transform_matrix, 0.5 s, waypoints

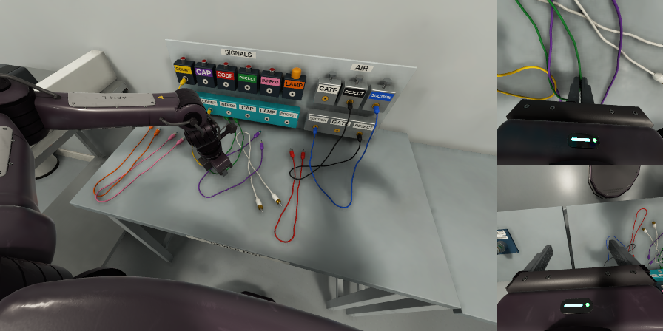R 344 -384 381, 0 0 -100, 0 100 0, 110. L 507 202 20, 16 -13 -98, -60 -80 1, 3. Base. Head 14 52. Camera 128 18 582, 60 15 -79, 24 -97 0
right matrix: -1.000 0.000 -0.003 0.344 0.000 1.000 0.001 -0.384 0.003 0.001 -1.000 0.381; gripper: 0.110
left matrix: 0.782 -0.602 0.161 0.507 -0.589 -0.798 -0.129 0.202 0.206 0.006 -0.978 0.020; gripper: 0.003
base: 0.000 0.000 0.000
head: 0.244 0.906

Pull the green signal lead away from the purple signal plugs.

right matrix: -1.000 0.000 -0.002 0.343 0.000 1.000 0.003 -0.384 0.002 0.003 -1.000 0.381
left matrix: 0.707 -0.694 0.137 0.431 -0.681 -0.720 -0.134 0.202 0.192 0.002 -0.981 0.036; gripper: 0.000
head: 0.243 0.906
